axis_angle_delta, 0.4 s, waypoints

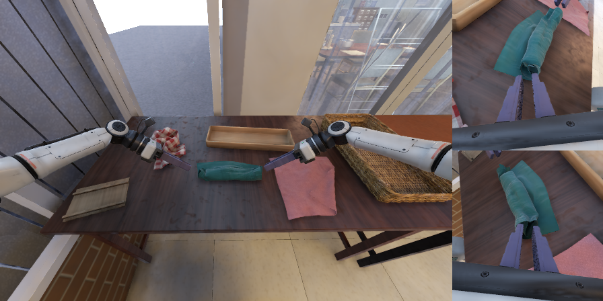R 533 -169 66, 1 75 -66, 77 -43 -47, 17. L 536 156 64, -1 -75 -66, -77 -41 48, 17. Base. Head 0 45. Camera 152 0 532, 71 0 -70, 0 -100 0

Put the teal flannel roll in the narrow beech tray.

right position: 0.0 -0.9 0.2; rotation: 0.00 -0.75 0.66 46.9
left position: 0.0 1.1 0.1; rotation: -0.01 -0.75 -0.66 47.0
